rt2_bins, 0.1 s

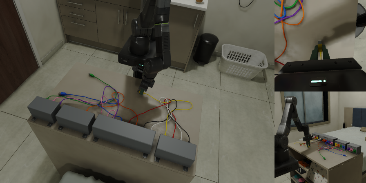R 453 140 881, -1 -17 -99, -100 4 0, 14. Base. Camera 1232 287 1739, -66 -15 -74, -30 95 7

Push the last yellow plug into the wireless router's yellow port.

0 134 123 139 128 128 142 255 128 128 128
